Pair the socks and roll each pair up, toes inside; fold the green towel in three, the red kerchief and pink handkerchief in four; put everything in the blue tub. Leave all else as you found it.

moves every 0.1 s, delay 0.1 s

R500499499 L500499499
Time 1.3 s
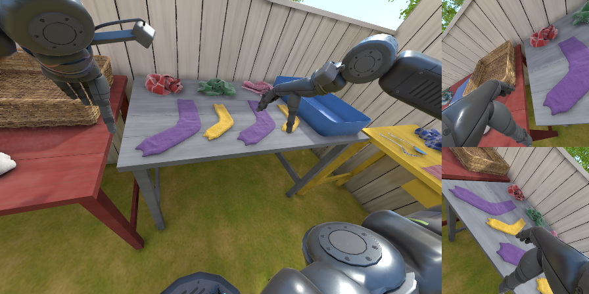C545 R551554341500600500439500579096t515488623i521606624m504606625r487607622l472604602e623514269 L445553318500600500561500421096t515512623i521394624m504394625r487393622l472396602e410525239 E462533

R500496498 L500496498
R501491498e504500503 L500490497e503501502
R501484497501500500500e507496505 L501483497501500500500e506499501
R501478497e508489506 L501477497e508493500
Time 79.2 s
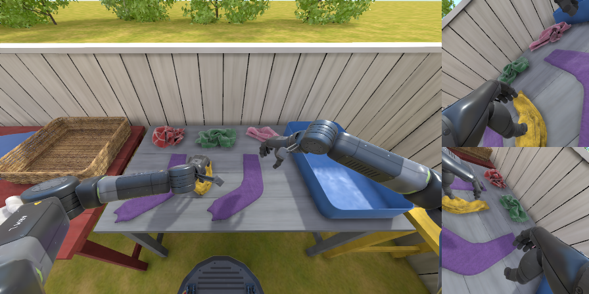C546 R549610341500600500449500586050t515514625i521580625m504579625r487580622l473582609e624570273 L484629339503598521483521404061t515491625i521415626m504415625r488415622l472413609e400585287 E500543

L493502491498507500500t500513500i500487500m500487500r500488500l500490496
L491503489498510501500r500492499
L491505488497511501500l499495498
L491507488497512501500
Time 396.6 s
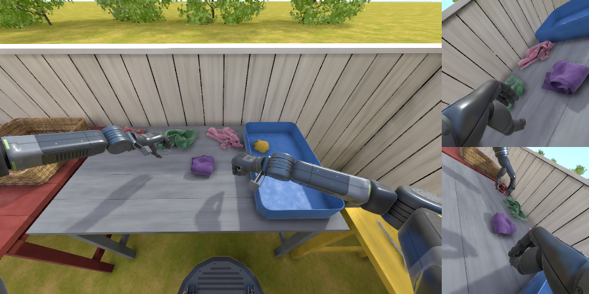C546 R517627338482597517431476568000t514540623i522549625m505550624r487551622l472553609e614583280 L435621362508598515455517413041t515481625i521426626m504425626r488425622l472423609e380544276 E500543

hold
hold
L502498499
hold
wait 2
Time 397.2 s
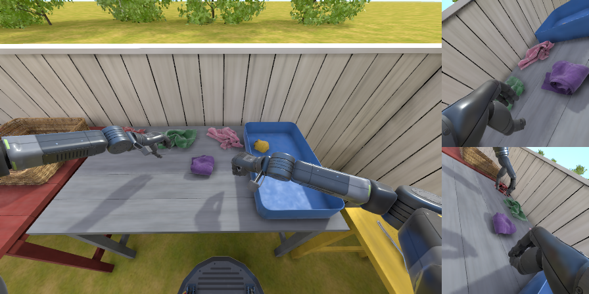C546 R517627338482597517431476568000t514540623i522549625m505550624r487551622l472553609e614583280 L436621362508598515455517413041t515481625i521426626m504425626r488425622l472423609e380544276 E500543

R498497501500501500500t500498501i501508502m499505502r500505502l499504501
R494495503500503500500t500477504i502527505m499522505r499522505l496520503
R490493506500505499500t499457502i503548502m499542504r498543503l498541498
R488493507499506499500t501451498i501551497m500549499r500545499l501543493
R487491508499507499500i498534494r502530497l502526493
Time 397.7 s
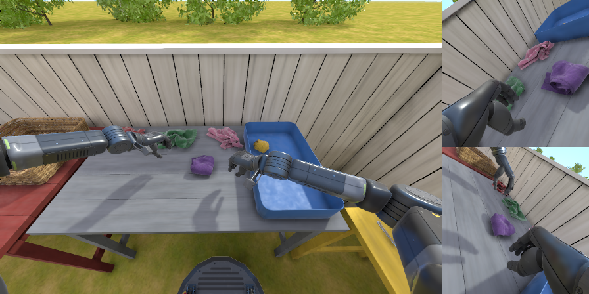C546 R515625339484597517434476571036t513520627i524571629m503571629r486572627l468573612e611584282 L436621362508598515455517413041t515481625i521426626m504425626r488425622l472423609e380544276 E500543

R487492508499508499500i498517495m501518496r502514497l503511495e483502514
R486493508500508499500r501508497l501506497
R486494508500507499500t501499500i500506498m500502499r500505498l501505497
R485496508499507499500
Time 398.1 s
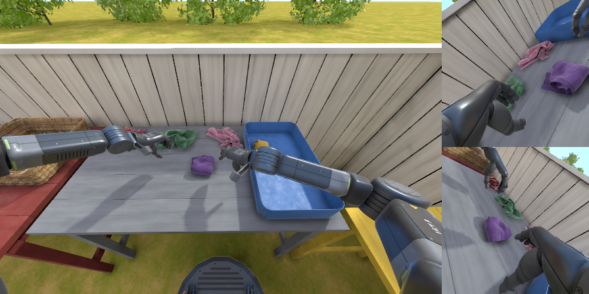C546 R509623343487598517441478578096t514487623i522602626m504606626r488604623l472601604e604585288 L436621362508598515455517413041t515481625i521426626m504425626r488425622l472423609e380544276 E500543

R486497508499508500500i499504499
R486498508500508500500t500501500i499502499
R486499508500508499500
R485499507499508499500
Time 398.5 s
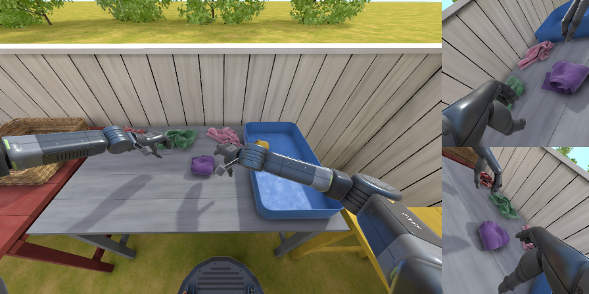C546 R503622347489598517450480584096t515487623i521606624m504606625r488607622l472603603e595588292 L436621362508598515455517413041t515481625i521426626m504425626r488425622l472423609e380544276 E500543

R486499507499507500500
R486499508499507500500
R486499508500508500500
R485500507500508500500
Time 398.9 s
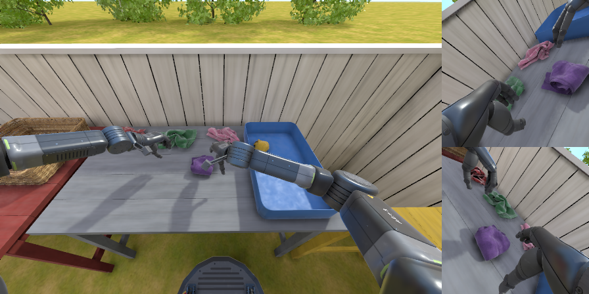C546 R497622350492598517460482590096t515488623i521606624m504606625r488607622l472603603e586589296 L436621362508598515455517413041t515481625i521426626m504425626r488425622l472423609e380544276 E500543

R485500506499507500500e477499508
R486500506499507499500
R486500507499508499500
R486501506499508500500
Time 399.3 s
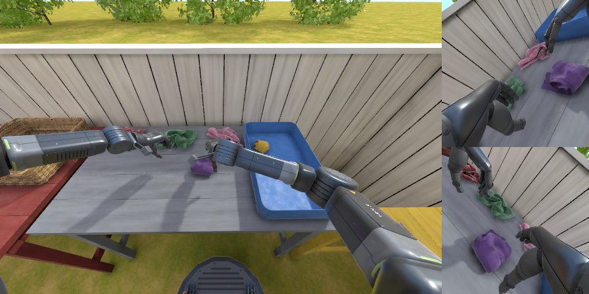C546 R490622353495599516470483594096t515488623i521606624m504606625r488607622l472603603e576589299 L436621362508598515455517413041t515481625i521426626m504425626r488425622l472423609e381544276 E500543

R487500506500508500500
R488501506500507500500
R487502506499506500500
R487504506499506500500
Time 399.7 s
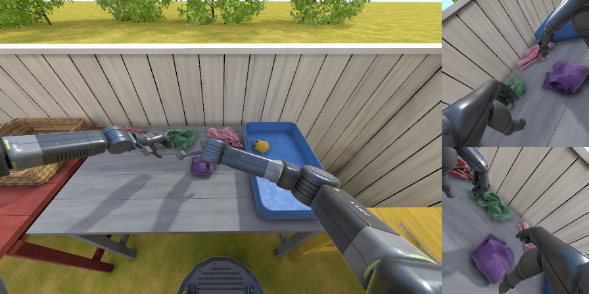C546 R484623356497599515480484597096t515488623i521606624m504606625r488607622l472603603e566590301 L436621362508598515455517413041t515481625i521426626m504425626r488425622l472423609e381544276 E500543

R486507505500506500500
R488510504500505500500
R490512504500505500500
R493514502500504500500
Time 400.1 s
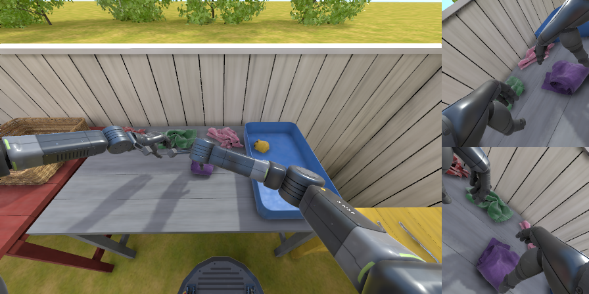C546 R478627359498599514489486598096t515488623i521606624m504606625r488607622l472603603e557591301 L436621362508598515455517413041t515481625i521426626m504425626r488425622l472423609e381544276 E500543

R496515500500504500500
R499516500e494503498
R500516500500501500500
R501516499500501500500
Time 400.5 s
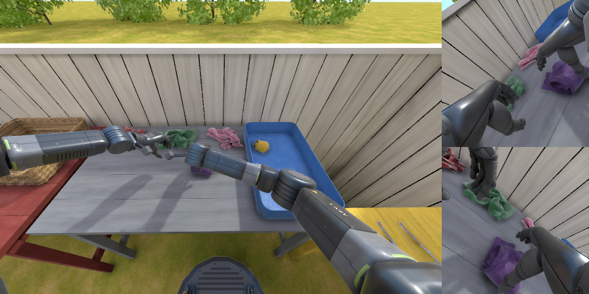C546 R476633360499599514494486599096t515488623i521606624m504606625r488607622l472603603e553592299 L436621362508598515455517413041t515481625i521426626m504425626r488425622l472423609e381544276 E500543

R500516498
R501513499
R501509499
R501504500
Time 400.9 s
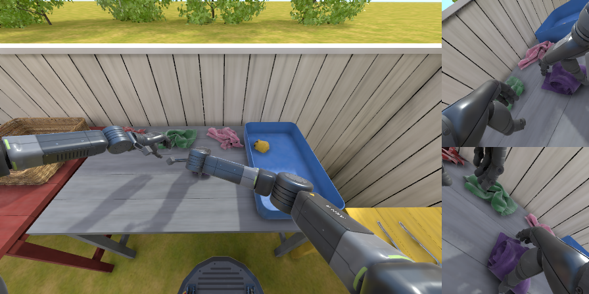C546 R476640360499599514495486599096t515488623i521606624m504606625r488607622l472603603e552595298 L436621362508598515455517413041t515481625i521426626m504425626r488425622l472423609e381544276 E500543

R501501499
hold
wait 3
R502498500
R503498500
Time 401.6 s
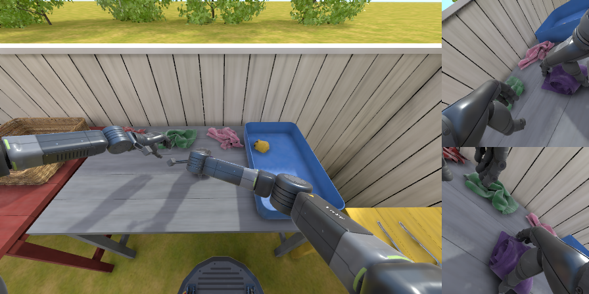C546 R476642360499599514495486599096t515488623i521606624m504606625r488607622l472603603e552595298 L436621362508598515455517413041t515481625i521426626m504425626r488425622l472423609e381544276 E500543

hold
R501499499
hold
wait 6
R501498499501501500500t500505502i500497501m500499500r500499500l500499501
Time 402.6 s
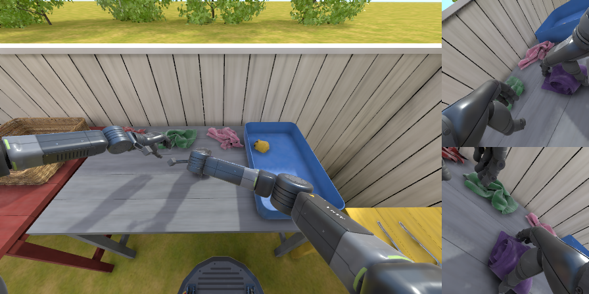C546 R476642360499599514495486599096t515488623i521606624m504606625r488607622l472603603e552595298 L436621362508598515455517413041t515481625i521426626m504425626r488425622l472423609e381544276 E500543

Rt500510502i500488502m500493500r500493500l500494503
R500499499501501500500t500515501i500484501m500488500r500488500l500491505
R501499500t500511500i500487500m500488500r500488500
R501498500501500501500t500509499i500490499m500488500r500488500l500493503
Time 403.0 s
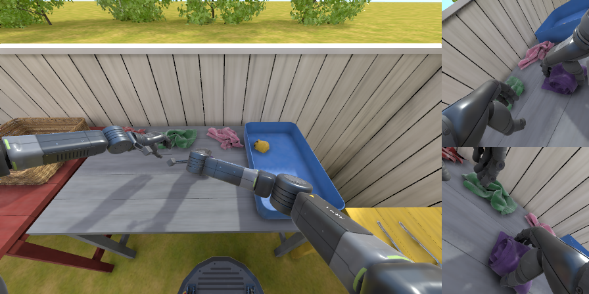C546 R476641360500599515496485599080t515500625i521592626m504597625r488597622l472597606e552595297 L436621362508598515455517413041t515481625i521426626m504425626r488425622l472423609e381544276 E500543

R501498501t500510500i500489500m500488500r500488500l500491502
R501498501501500500500t500513500i500487500m500488500r500488500l500488501
Rt500513500i500487500m500488500r500488500l500489500
R501498500502500500500t500511500i500489500m500488500r500488500
